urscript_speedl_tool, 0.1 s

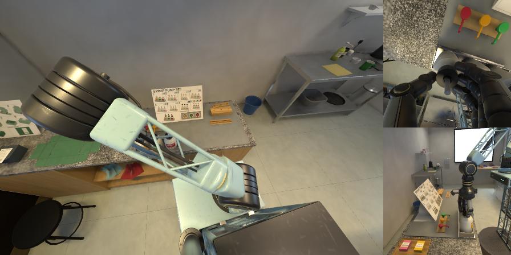R -372 765 460, 0 100 0, 93 0 37, 46, tips 0 -35 176, 30 25 177, 0 35 179, -30 25 177. Base. Camera 940, 0 81 58, 100 0 0

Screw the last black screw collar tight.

speedl(in_tool([-0.002, -0.001, 0.005, 0.03, 0.01, 1.85]), a=5)
rq_move(202)
set_thumb([0.000, 0.000, 0.000])
set_index([0.000, 0.000, 0.000])
set_middle([0.000, 0.000, 0.000])
set_ring([0.000, 0.000, 0.000])
set_base([0.000, 0.000, 0.00])
